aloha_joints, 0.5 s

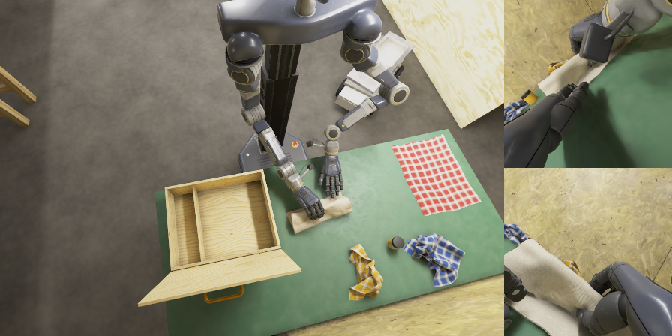R joints -57 8 42 65 -14 15 12, 571 0 882, 69 29 -67, 65 18 74, 10, tips 17 33 124, 21 60 125, 4 57 125, -13 54 122, -28 58 109. L joints 59 46 -139 96 -31 -52 99, 413 98 824, 27 -6 -96, -94 18 -27, 30, tips 55 -103 75, 27 -143 97, 4 -153 102, -18 -145 97, -40 -123 85. Torso joints 696. Base. Camera 774 -347 2060, -38 9 -92, 23 97 0
[1.036, 0.798, -2.428, 1.679, -0.539, -0.914, 1.729, 0.31, 0.055, -0.103, 0.075, 0.027, -0.143, 0.097, 0.004, -0.153, 0.102, -0.018, -0.145, 0.097, -0.040, -0.123, 0.085, -0.998, 0.137, 0.725, 1.127, -0.243, 0.258, 0.206, 0.11, 0.017, 0.033, 0.124, 0.021, 0.060, 0.125, 0.004, 0.057, 0.125, -0.013, 0.054, 0.122, -0.028, 0.058, 0.109, 0.696, 0.000, 0.000, 0.000]

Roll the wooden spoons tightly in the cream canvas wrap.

[1.023, 0.781, -2.405, 1.667, -0.527, -0.926, 1.719, 0.31, 0.055, -0.103, 0.075, 0.027, -0.144, 0.097, 0.004, -0.153, 0.102, -0.018, -0.145, 0.097, -0.040, -0.122, 0.085, -1.013, 0.129, 0.731, 1.141, -0.231, 0.223, 0.197, 0.00, 0.016, 0.043, 0.121, 0.021, 0.053, 0.123, 0.004, 0.054, 0.124, -0.013, 0.053, 0.122, -0.027, 0.057, 0.109, 0.696, 0.000, 0.000, 0.000]
